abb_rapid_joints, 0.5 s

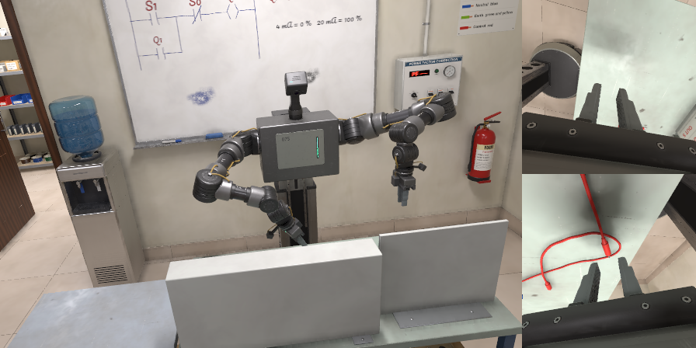R joints 86 27 -111 119 -44 -2 65, 377 -56 59, -17 45 -88, -93 -36 0, 28. L joints 126 55 -123 131 -75 13 72, 400 360 211, 0 0 -100, 100 0 0, 24. Torso joints 737. Base. Camera 1724 -261 960, -92 4 -39, 8 99 -9
T_ROB_R: MoveAbsJ [86.3,26.7,-111.3,118.8,-44.3,-2.5,65.3], vmax, fine, tool0;
T_ROB_R: g_MoveTo 28.5;
T_ROB_L: MoveAbsJ [125.6,54.9,-123.2,131.3,-74.8,12.9,72.3], vmax, fine, tool0;
T_ROB_L: g_MoveTo 24.5;
Set_torso [737.4];
Set_base [0.0,0.0,0.0];

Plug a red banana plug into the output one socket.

T_ROB_R: MoveAbsJ [85.0,26.1,-111.6,117.8,-43.9,-3.2,64.5], vmax, fine, tool0;
T_ROB_R: g_MoveTo 21.5;
